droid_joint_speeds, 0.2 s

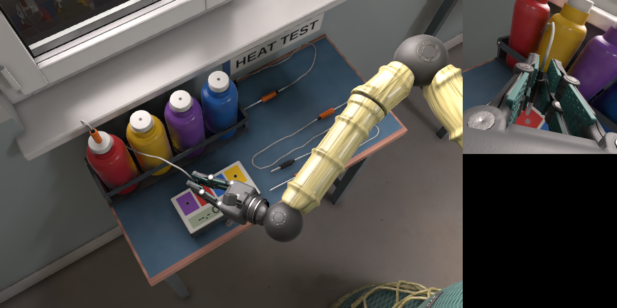R joints 101 18 77 116 20 79 98, 765 179 174, 93 24 -28, 26 -96 5, 14. Torso joints 447. Base. Camera 449 388 1195, 28 -29 -92, -71 -70 0

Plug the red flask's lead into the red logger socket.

[-0.22, -0.26, -0.23, 0.03, -0.84, 0.82, 0.55, 1.00, 0.000, 0.000, 0.000, 0.00]
